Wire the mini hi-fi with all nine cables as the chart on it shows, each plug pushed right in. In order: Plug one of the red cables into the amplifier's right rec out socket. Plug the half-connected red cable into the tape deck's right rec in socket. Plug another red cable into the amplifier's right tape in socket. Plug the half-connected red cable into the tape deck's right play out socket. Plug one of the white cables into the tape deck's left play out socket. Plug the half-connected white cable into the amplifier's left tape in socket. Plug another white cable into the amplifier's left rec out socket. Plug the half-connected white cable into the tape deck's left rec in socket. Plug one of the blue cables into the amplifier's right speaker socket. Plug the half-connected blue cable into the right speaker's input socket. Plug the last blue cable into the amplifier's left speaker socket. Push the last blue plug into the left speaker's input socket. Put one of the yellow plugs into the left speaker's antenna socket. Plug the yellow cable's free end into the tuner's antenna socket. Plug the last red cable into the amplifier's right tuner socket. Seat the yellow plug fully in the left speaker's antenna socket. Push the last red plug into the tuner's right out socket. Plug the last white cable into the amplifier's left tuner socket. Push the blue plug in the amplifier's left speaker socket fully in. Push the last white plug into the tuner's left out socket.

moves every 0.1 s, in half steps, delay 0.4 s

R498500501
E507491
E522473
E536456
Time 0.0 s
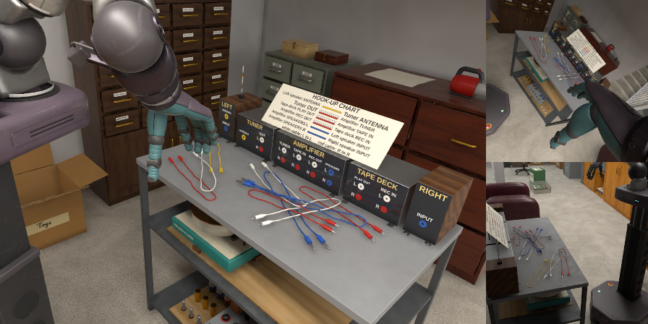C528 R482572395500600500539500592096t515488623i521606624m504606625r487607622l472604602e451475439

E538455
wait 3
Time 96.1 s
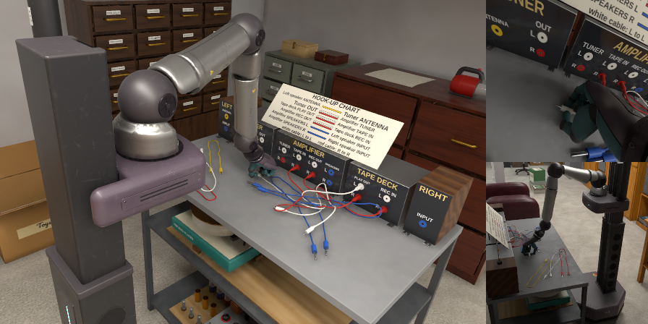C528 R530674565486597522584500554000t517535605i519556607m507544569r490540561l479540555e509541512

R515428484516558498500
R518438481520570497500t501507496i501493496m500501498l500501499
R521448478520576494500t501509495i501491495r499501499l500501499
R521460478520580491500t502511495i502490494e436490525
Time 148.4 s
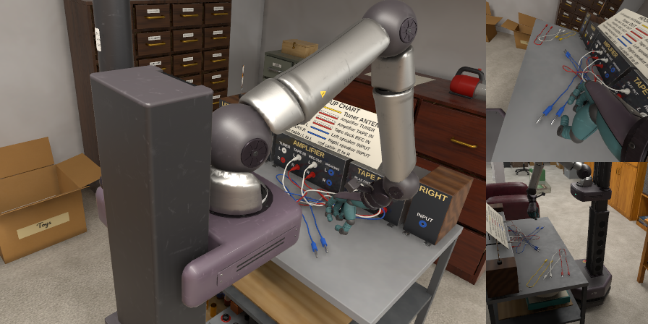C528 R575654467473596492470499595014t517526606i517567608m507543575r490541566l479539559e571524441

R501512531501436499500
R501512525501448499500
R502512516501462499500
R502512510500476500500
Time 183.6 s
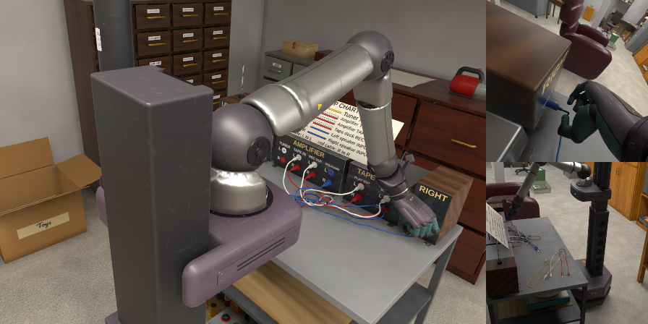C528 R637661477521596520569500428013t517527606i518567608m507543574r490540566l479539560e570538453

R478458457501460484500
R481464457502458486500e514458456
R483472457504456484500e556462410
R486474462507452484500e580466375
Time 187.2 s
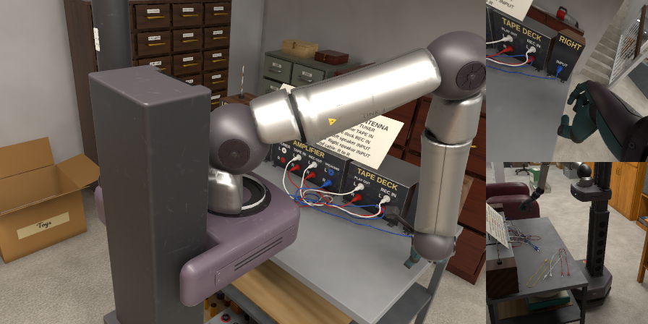C528 R622657443497595532575481563013t517527606i518567608m507543574r490540566l479539560e585529400

B501556500
B501561501
B500565501
B500568500
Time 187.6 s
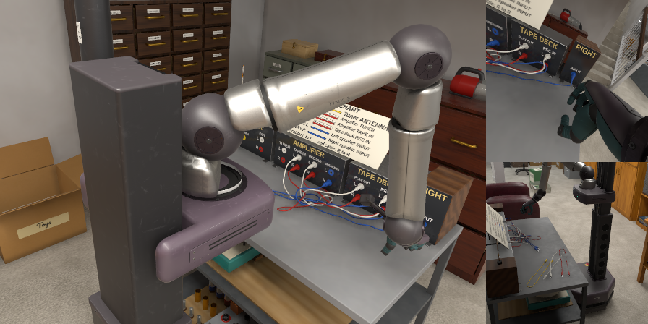C528 R612657454497595532575481563013t517527606i518567608m507543574r490540566l479539560e575529411

B500570500
B501571500
B501571500
B500569500
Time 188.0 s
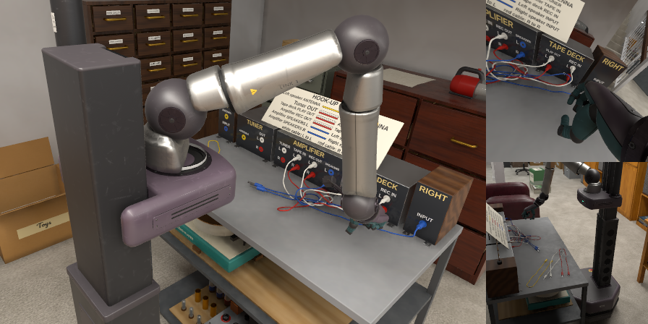C528 R591657476497595532575481564013t517527606i518567608m507543574r490540566l479539560e557529430

B500567501
B500563501
B500558500
B500552500
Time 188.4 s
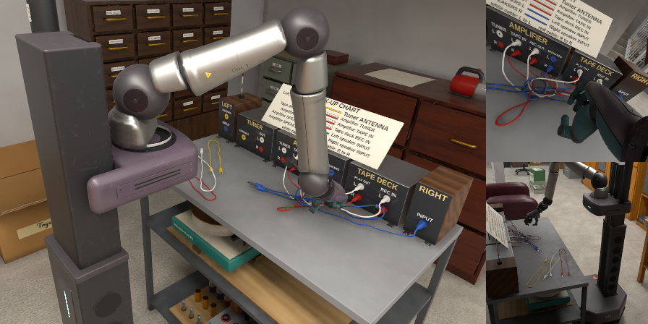C528 R570657498497595532575481563013t517527606i518567608m507543574r490540566l479539560e536529452

B501546500
B501539500
B500531500
B500523500
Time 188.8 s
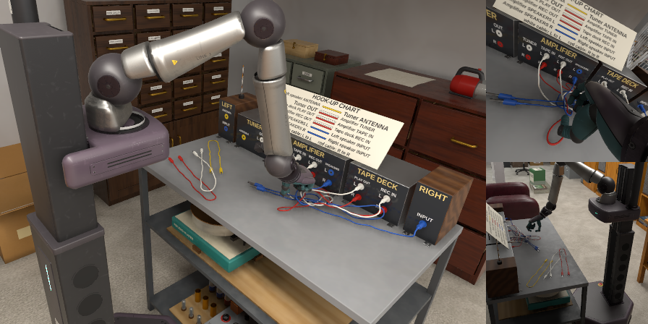C528 R553657515497595532575481564013t517527606i518567608m507543574r490540566l479539560e517529472

B500514500
B500506500
hold
hold
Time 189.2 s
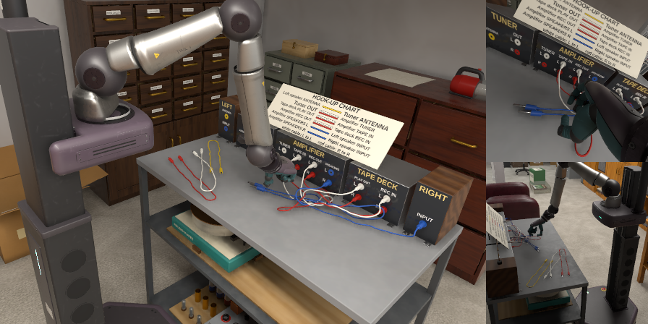C528 R541657529497595532575481564013t517527606i518567608m507543574r490540566l479539560e505529485

hold
hold
hold
R492504500494500506500t499489502i498512500
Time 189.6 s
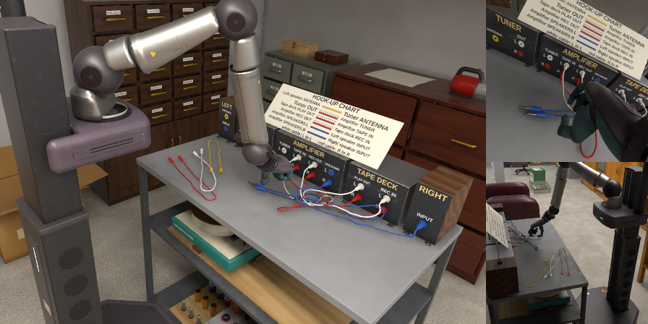C528 R539657531497595532575481564013t517527606i518567608m507543574r490540566l479539560e503529488

R486510503489502512500t497483510i497520513
R482514505486502517500t497482513
R477514506485504519500
R479514505485504519500t498496504
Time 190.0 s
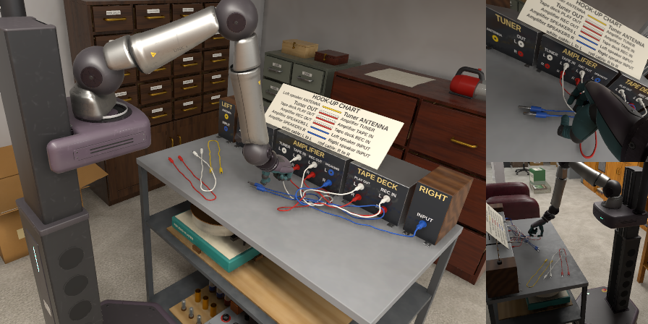C528 R539657531497595532575481564013t517527606i518567608m507543574r490540566l479539560e503529488

R476514505485504519500t499499501
R476516505485502519500t501500500
R477516503485502519500
R479516505483502520500
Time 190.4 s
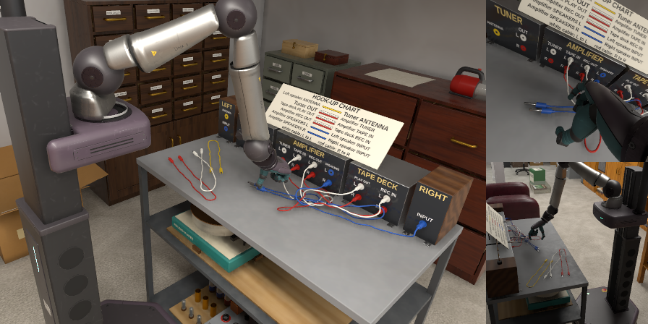C528 R536659531489596525577493564044t514507620i514587621m507543574r490540566l479539560e502528490

R480516506483504517500
R486522503488502513500
R490528502
R496530499
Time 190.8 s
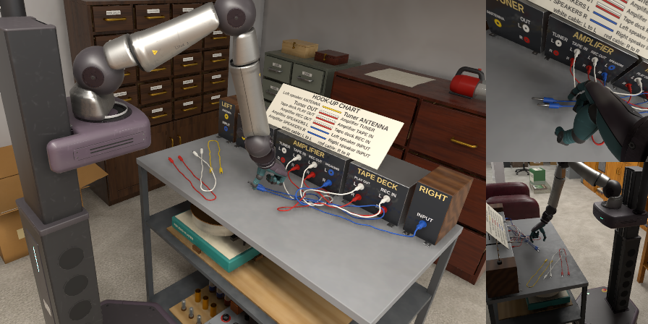C528 R532662532479596517578506563044t515507620i515587621m507543574r490540566l479539560e502527493

R497528500
R499518499
R497512497
R491504489
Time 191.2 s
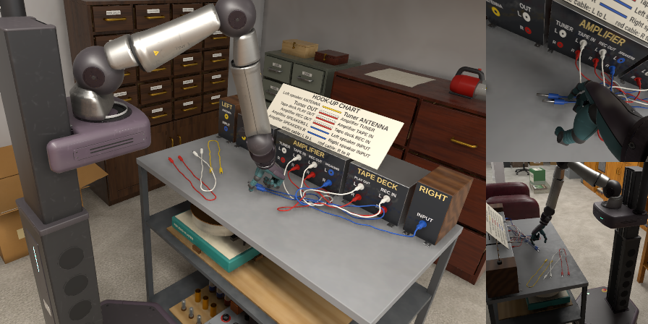C528 R530666532472595511578516561044t515507620i515587621m507543574r490540566l479539560e502528496

R487502479
R481502471
R479500466
R484494473
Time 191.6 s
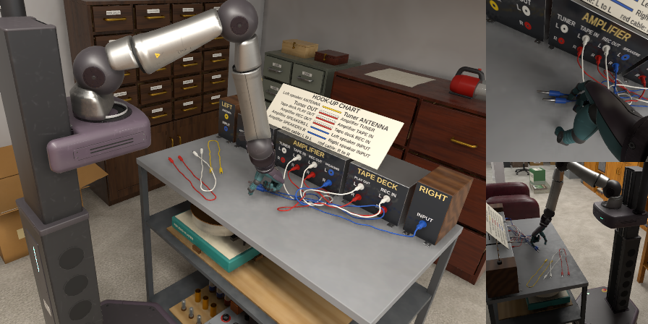C528 R530669532472595511578516561044t515507620i515587621m507543574r490540566l479539560e503531496

R491484483500502500500
R504466493503506494500
R517450497507508490500
R527446498512512484500
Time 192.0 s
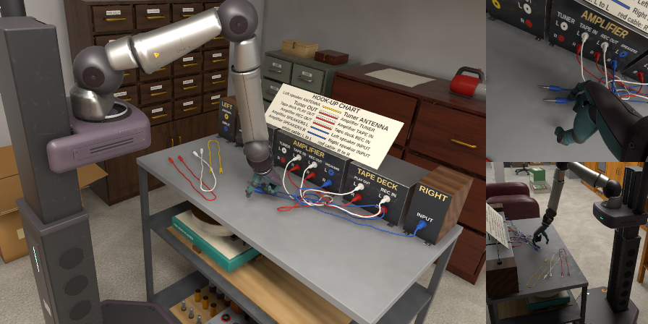C528 R528669528472595511578515561044t515507620i515588621m507543574r490540566l479539560e503531495

R532454498512514481500
R530466498511512483500
R521478498508510486500
R513488498
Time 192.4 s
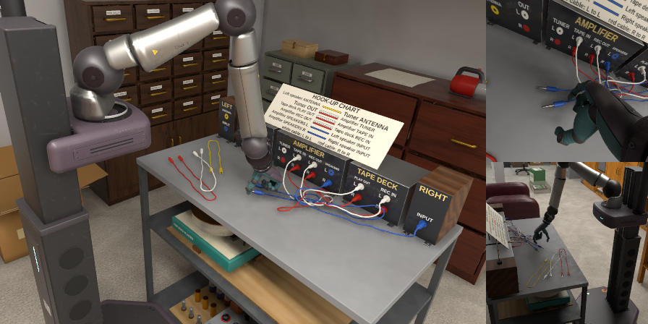C528 R529664527476596514580512559044t515507620i515587621m507543574r490540566l479539560e502527494

hold
hold
hold
hold
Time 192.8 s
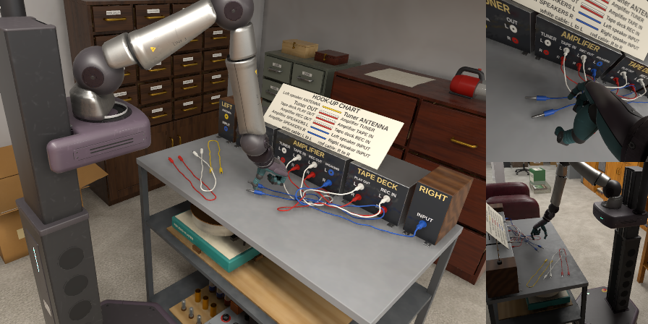C528 R534659527484597520584502555044t515507620i515587621m507543574r490540566l479539560e500524493

R494502506500492500500t501506494i502489486
R490506513500482500500t502512487
R486510517500474500500t501511488i501491490
R485510519501472501500t501508493i501492498
R483512520501472501500t501507498i501495500
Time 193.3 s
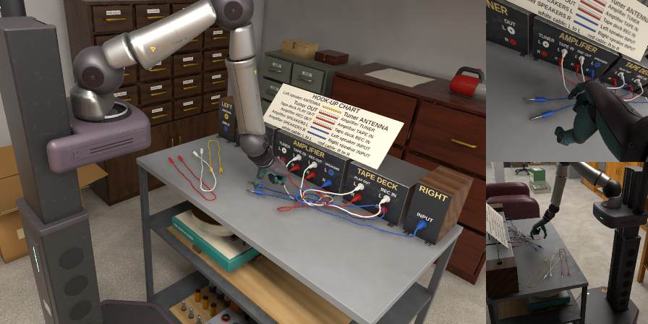C528 R535658527487597522584500554044t515507620i515587621m507543574r490540566l479539560e500524493

R483512520500470500500t500503499i500495500
R483512520500470500500i500498500
R485514519500472500500t500501500
R489524514500480500500t501503500
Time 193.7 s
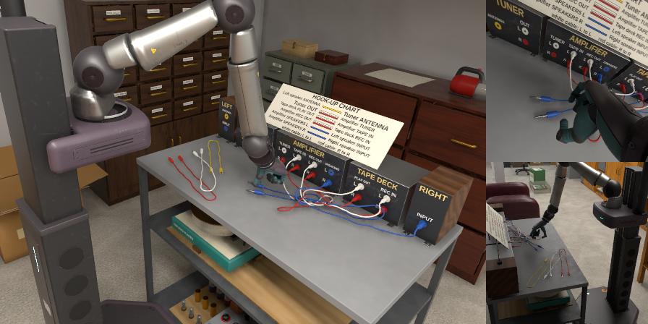C528 R533660529483597520577500564022t517520607i517571608m507543574r490540566l479539560e501526492

R492534509t501503499i501495499m500500499l500500499
R494542503t500502500i500499500m499500500
R497544500t500504499i501496499m500500499r500500499l500500499
R499542499t500500501i500502501m500500501r500500501l500500501
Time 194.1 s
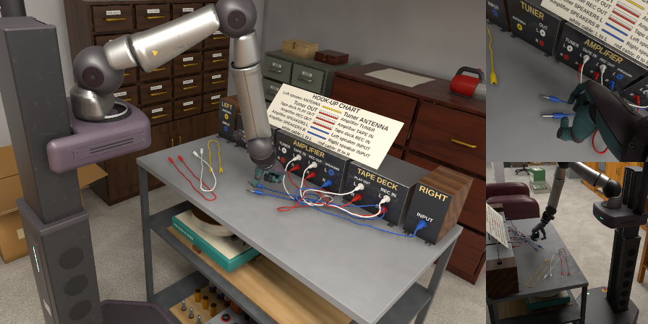C528 R530662533480597517566500575017t517524606i517568608m507543574r490540566l479539560e502528493

R499538499r500500501l500500501
R499530499
R499522499t500499500
R499514499
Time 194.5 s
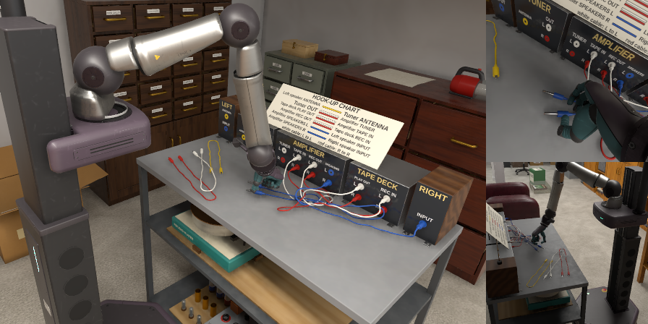C528 R530669533480597516563500578012t517528606i518565607m506543574r490540565l479539559e504534494

hold
hold
Ri499501500
hold
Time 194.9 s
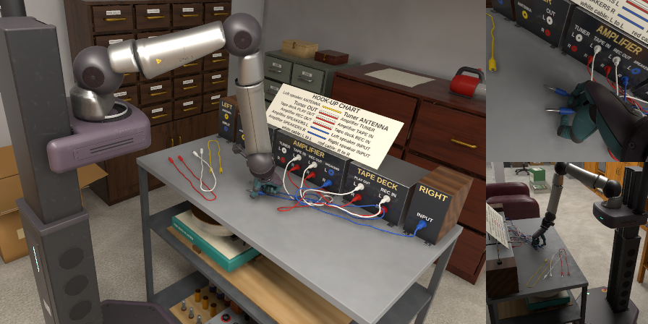C528 R530673533480597516563500577014t517526607i518567608m506543575r490540566l479539560e506539494

hold
hold
hold
R497504500t500505500i500495500
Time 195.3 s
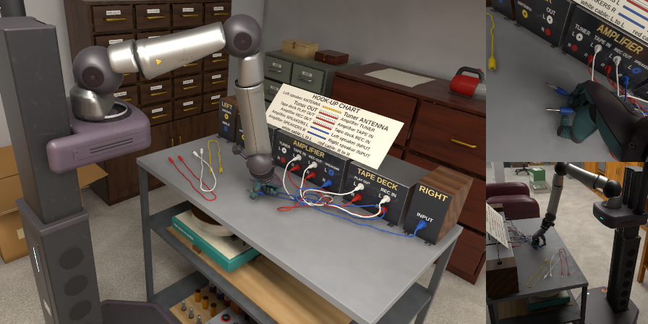C528 R530674533480597516563500577014t517526606i517568608m506543575r490540566l479539560e506540494

R497508500
Ri501495500
Ri501495500
hold
Rt499502501i500496501
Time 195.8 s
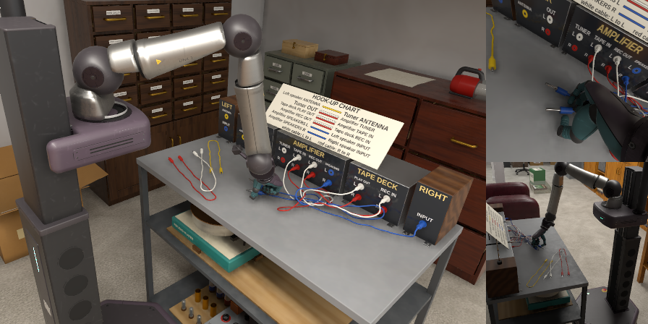C528 R530674533480597516563500577013t517527606i517567608m506543575r490540566l479539560e506540494

Rt500503501i500496501
Rt500503501i500495501
Rt500499500i500499499
Rt500506497i501493496m500500498r500500498l500500498
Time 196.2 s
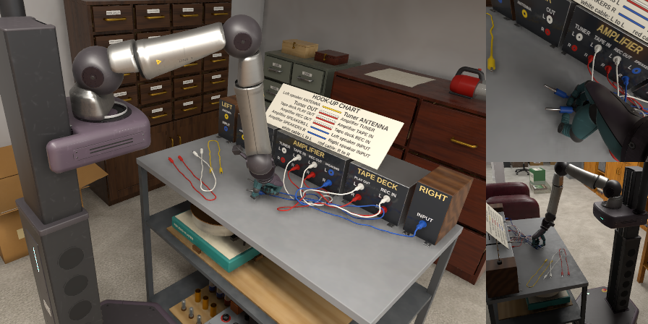C528 R530674533480597517563500577007t518531605i518562607m506543575r490540566l479539560e506540494

Rt501513494i502487493m500500497r500500497l501500497
Rt501517492i503484491m500500497r500500497
R497500497i503485492m500500497r500500497l501501497
R496494496m500500497r500500497
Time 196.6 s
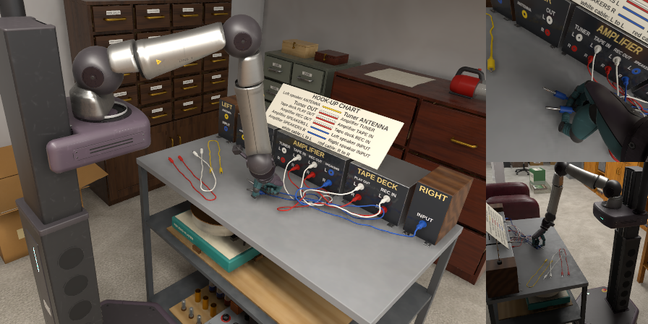C528 R530674534480597517563499577004t518532606i518560608m506543575r490540566l479539560e506540494

R494486497m500500497r500500497l500500498
R494476497500502500500t502515492i503485492m500500497r500500497l500500498
R496458493501512501500t501514493i502486493m500500497l500500498e488462483
R496442490506524503500t501509496i502490496m500500497r500501497l500501498
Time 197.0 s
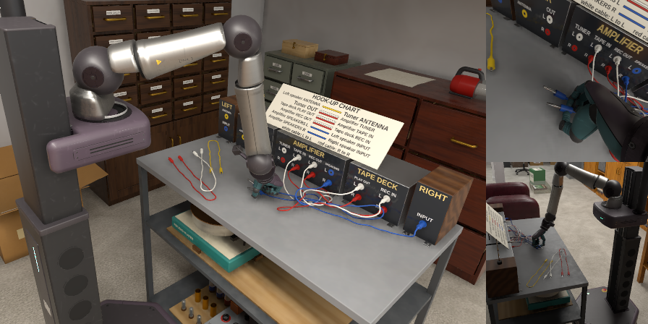C528 R530674534480597517563500577001t518535605i519558606m507543571r490540563l479539557e506540494

R494434480510544501500t500506497i501492497m500500497l500501498
R490434476514560503500m500500497l500501498
R487442471517572502500m500501498r499501499
R487452468518580501500l500501499
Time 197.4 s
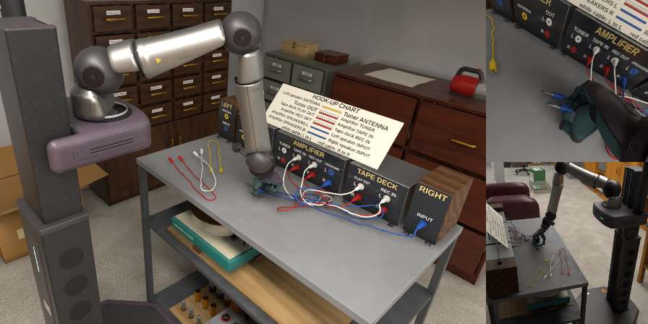C528 R530671533480597517564500576001t518535606i519558607m507543567r490540559l479540554e505537493

R488464466517582497500
R491470466515584495500t501509496i502490495m500501500r500501499
R496474466514584494500t502511495i503489494
R506474467510584493500t502513493i503487492r500501499
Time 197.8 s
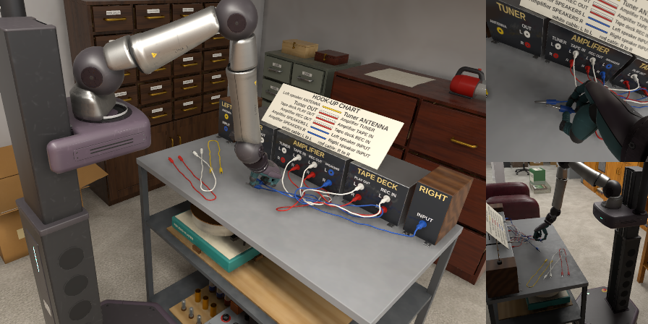C528 R529662531484595526580497560002t517534606i518558608m507544564r490541557l478541552e502528489

R523476473506586494500t502514492i501486491
R543476478501586496500t503516491i501485490
R572478486496584502500
R597480494493578507500i501485490
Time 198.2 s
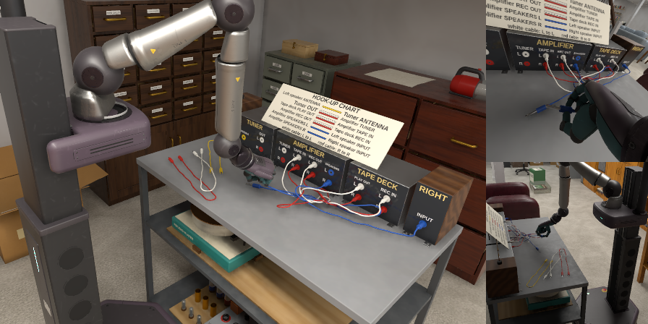C528 R528656526502591541599492513002t517534606i520558608m507545563r490542556l478542551e500525492

R612484508492564514500
R615488516492552517500e460494608
R614492523493540519500e463512614
R611498532496532516500e477532600
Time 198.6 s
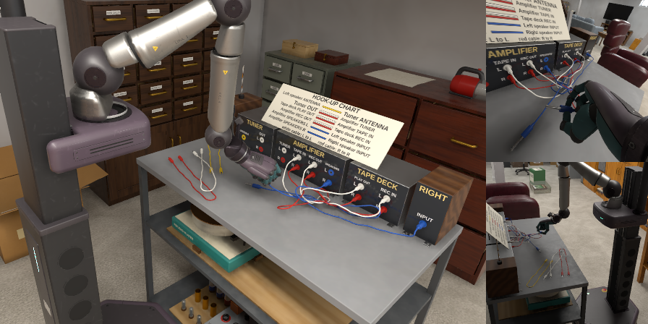C528 R535652522523590536594490467002t517535606i520557608m507545563r490543556l478542551e498522502

R610504539497526514500e504544548
R601514542499522513500e531556499
R587524539500518511500t502515492i502486492r500501500
R569528533499512510500
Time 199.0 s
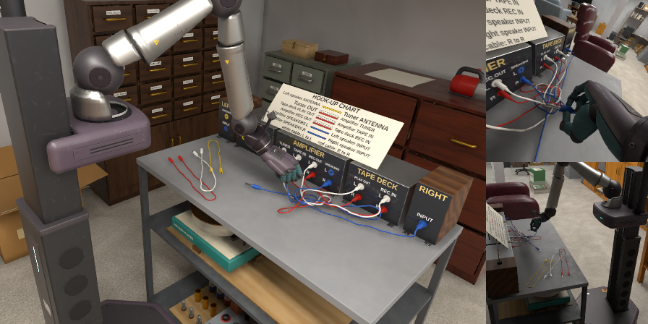C528 R553651521524594523579494440002t517535606i519557607m507545563r490543556l478542551e492521517

R547526526t503516491i503485491
R527518518i503485491
R511508508500502500500t502513494i503488494m500500499
Rt500508497i501492497r500500499
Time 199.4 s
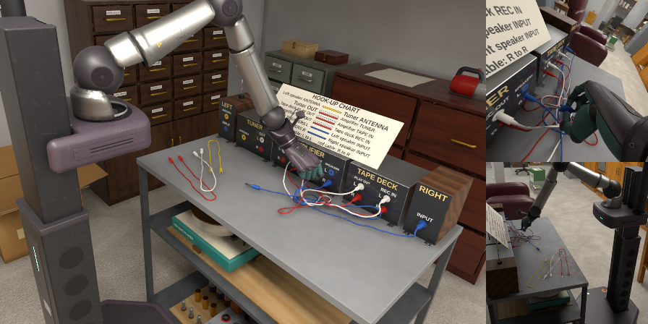C528 R570653528520596519571499430002t518535606i519557607m507545563r490543556l478542551e495528521

Rt500507497i500493497
Ri498492496
hold
hold
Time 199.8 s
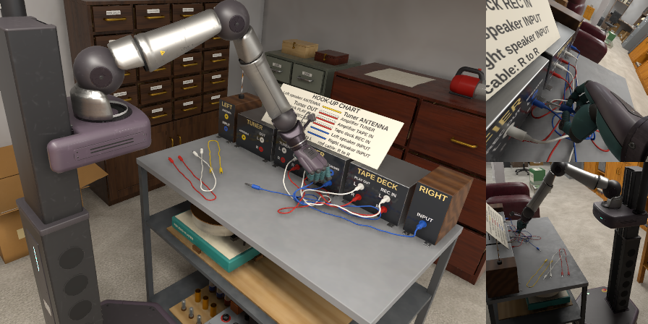C528 R576656531518597518569500428002t519535606i520557608m507545563r490543556l478542551e499535519

hold
hold
R500500497
hold
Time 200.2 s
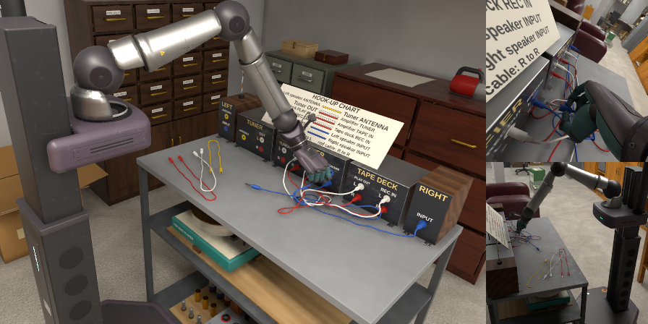C528 R576656531519597518569500427002t519534606i519558608m507545562r490543555l478542551e499535519

hold
hold
hold
R506498506499508501500
R513498515497516503500
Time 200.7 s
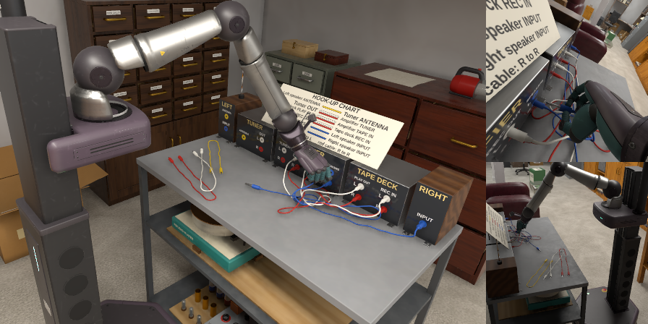C528 R576656531519597518569500427002t519534606i519558608m507545562r490543555l478542551e499535519

R519498521496524504500
R520500522494524506500
R517498519496518504500
R514500517
R514498517
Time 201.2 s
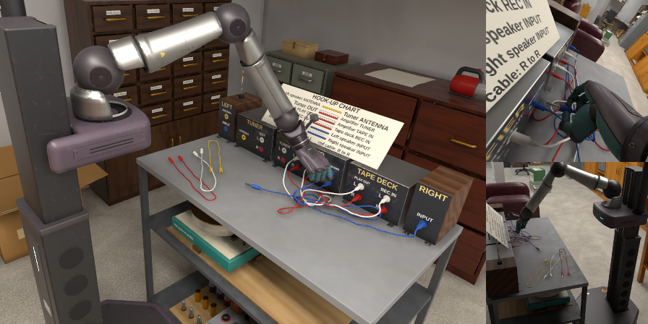C528 R578656532519597516565500424002t519534606i519558608m507545562r490543555l478542551e499536519

R517498517500502500500
R513498512
hold
hold
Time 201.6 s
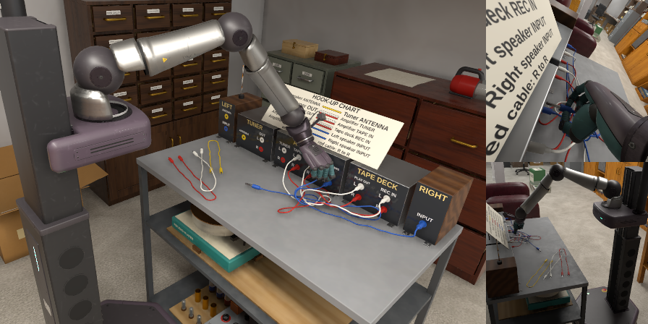C528 R581657535518598512558500418002t519534606i519558608m507545562r490543555l478542551e501542519

hold
hold
R506496506
R512496511
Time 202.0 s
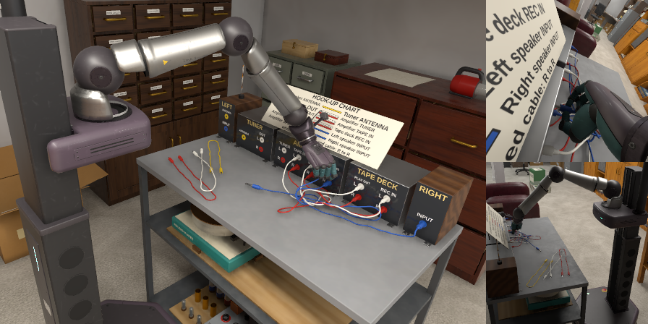C528 R583657537518598512557500418002t519534606i519558608m507545562r490543555l478542551e502544519

R512496514
R512496517t500509495i501491494
R510496518t502511495i502489493
R510496518t503512494i503488492
R515496519t503514493i503486491
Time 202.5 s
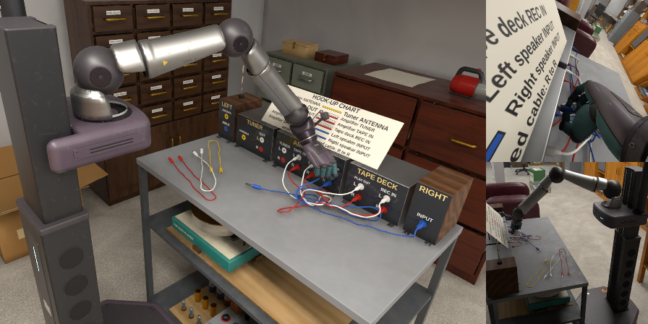C528 R583657538518598512557500418002t518534606i519558608m507545562r490543555l478542551e502545519

R517494522t503515492i502485491
R516494521t504515492i501485491
Rt506515492
Rt506515492
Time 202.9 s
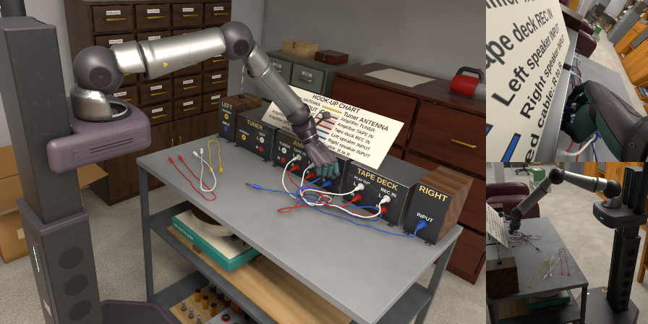C528 R585657539518598512557500418001t516535606i520557608m507545562r490543555l478542551e502547520

hold
hold
hold
R500496503t505511494i502488493
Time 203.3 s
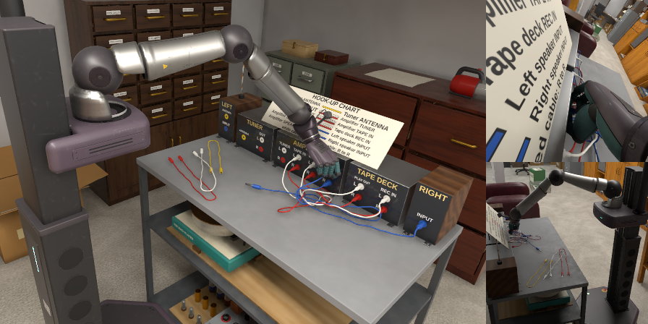C528 R586657540518598512556500417000t513536605i519558608m507545562r490543555l478542551e502550520

R499498499t501504498i500495498
R499498499t500499500i499501500
Rt499497500i497503500
R497498497t500495500i499504500
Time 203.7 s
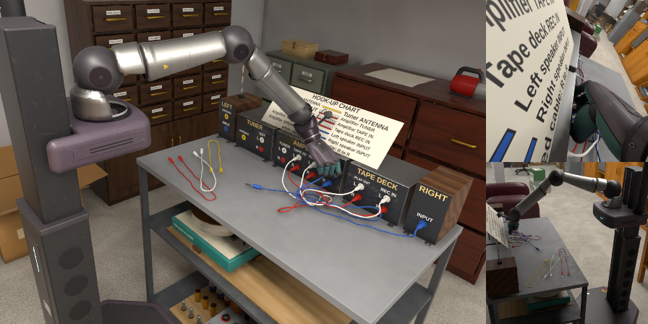C528 R587657541518598512557500418000t513536605i519558608m507545562r490543555l478542551e502550520

R493498493501496499500
R480496478506482494500t500499500
R464496463508470489500t502500500i499502499m500499505r500498504l500498504
R465496464510472490500t503500501m500498507r500499503l500499503e483436500
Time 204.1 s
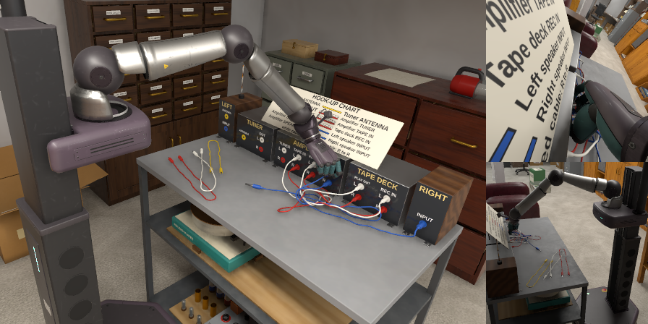C528 R587657542518598512557500418004t513534605i519560608m507545562r490543555l478542551e502549520

R473498477t503499501i499501500m500499508r500498506l501498505
Rm500500506l500500503
Rt502500500m500500505l500500503
R497498497t501500500r500500502l500500502
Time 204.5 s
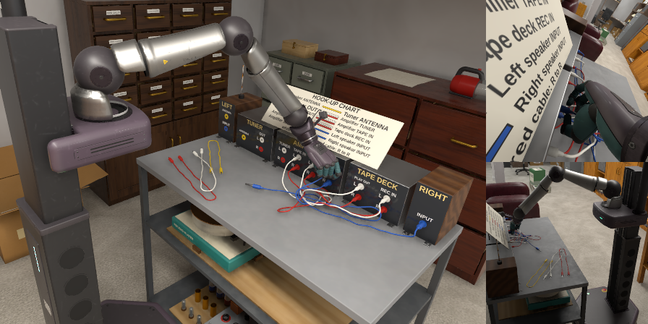C528 R585656539520597515563499422008t513531605i519563608m507545563r490542556l478541552e502544519

Rr500500502
R497496497t500497500i500503500r500500502l501500501
R494490494r500500502l501500501
R486480489500498500500r500500502
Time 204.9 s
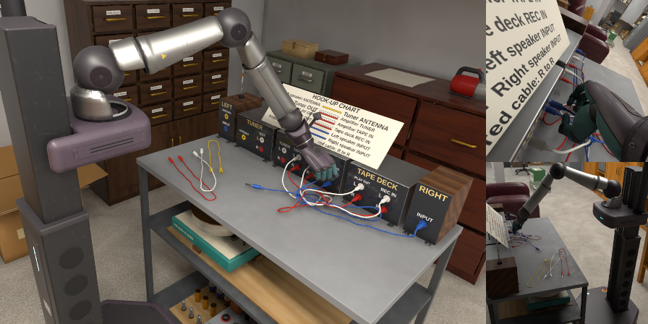C528 R582656537521596520569500427009t517530606i518564608m507543573r490540562l478540557e500539520

R463466481500494497500l500499501
R440456473500488494500
R419458469501484490500
R403468468503480489500
R393478464504480490500e456440516
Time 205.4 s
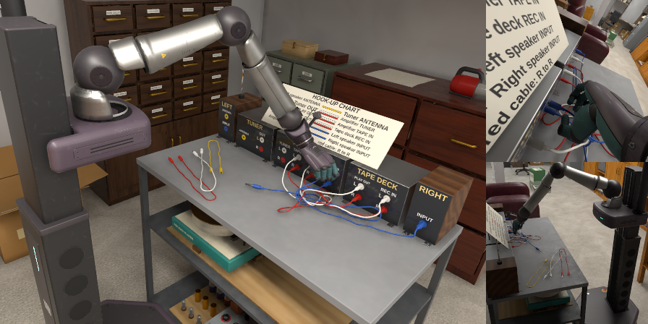C528 R581655536521596520569500427013t517527606i518567608m507543574r490540565l479540559e500538519

R382488461504476490500e485446464
R373494462505472489500e510456421
R365500467508464486500
R357504476510452484500
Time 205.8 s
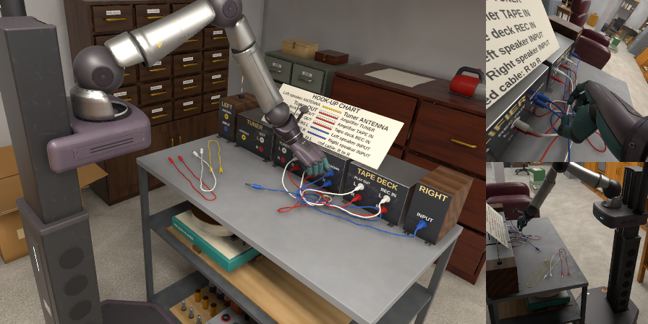C528 R573649532523595521573497432013t517527606i518567608m507543574r490540566l478539559e492526524

R357506485512440487500
R371508493511428491500
R398508502510420496500
R431508511506414500500
